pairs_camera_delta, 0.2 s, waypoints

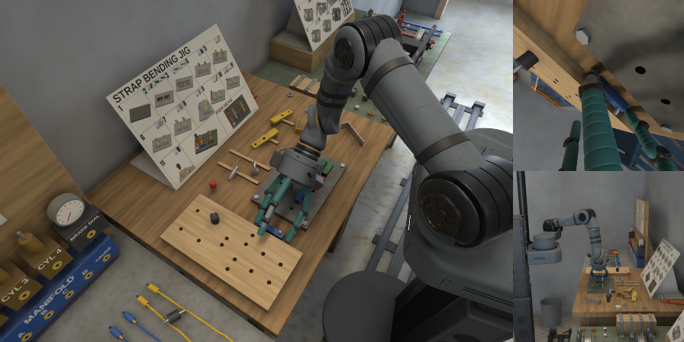R 32 143 797, -43 90 10, 38 8 92, 92. Base. Camera 741, -2 -63 -77

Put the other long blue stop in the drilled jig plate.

position x=-1 y=+1 z=+0 grip=-20 | base forward=+0 left=+0 turn_left=+0.0
